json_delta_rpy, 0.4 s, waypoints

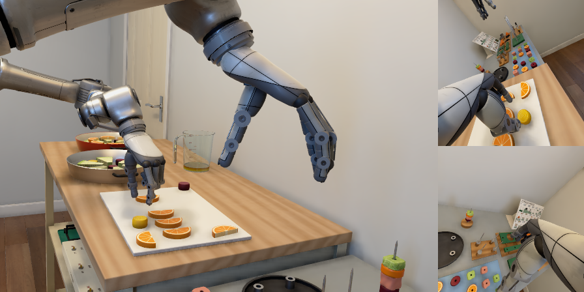R 502 -664 272, 0 0 -100, 71 -71 0, 104, tips 9 -10 133, 25 112 135, 7 113 135, -11 113 131. L 483 -211 86, 0 1 -100, -31 95 1, 25, tips 14 -22 134, 16 -80 135, 7 -47 80, -11 -44 71. Base. Camera 187 -1065 385, 49 85 -19, 87 -49 7

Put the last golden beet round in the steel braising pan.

{"right": {"position": {"x": 0.1, "y": 0.9, "z": 0.5}}, "left": {"position": {"x": 0.1, "y": 1.7, "z": -40.9}, "rotation": {"roll": -0.6, "pitch": 0.2, "yaw": 0.0}, "thumb": {"thumb_x": -0.5, "thumb_y": 0.0, "thumb_z": 0.0}, "index": {"index_x": -0.1, "index_y": 0.3, "index_z": -0.2}, "middle": {"middle_x": 0.0, "middle_y": 0.1, "middle_z": -0.3}, "ring": {"ring_x": 0.0, "ring_y": 0.0, "ring_z": 0.1}}, "base": {"forward": -0.1, "left": 0.2, "turn_left": 0.0}}
